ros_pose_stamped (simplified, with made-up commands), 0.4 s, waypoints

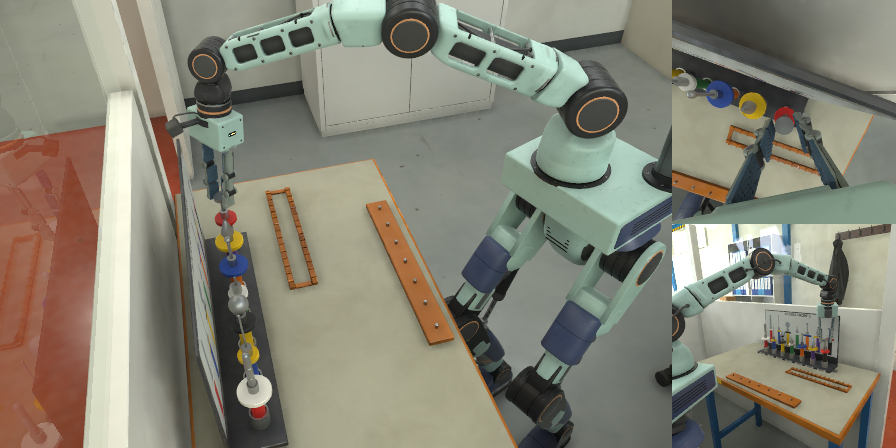R 604 -390 171, 14 3 -99, 25 -97 0, 35. Base. Camera 922 559 946, -39 -63 -67, -83 56 -4
pose: {position: {x: 0.6041, y: -0.3895, z: 0.1712}, orientation: {x: -0.990, y: -0.126, z: -0.070, w: 0.009}}
gripper: {position: 0.0348}
base: {forward: 0.0000, left: 0.0000, turn_left: 0.000}

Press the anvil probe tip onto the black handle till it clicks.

pose: {position: {x: 0.6036, y: -0.3894, z: 0.1704}, orientation: {x: -0.989, y: -0.128, z: -0.068, w: 0.003}}
gripper: {position: 0.0923}
base: {forward: 0.0001, left: -0.0003, turn_left: 0.000}
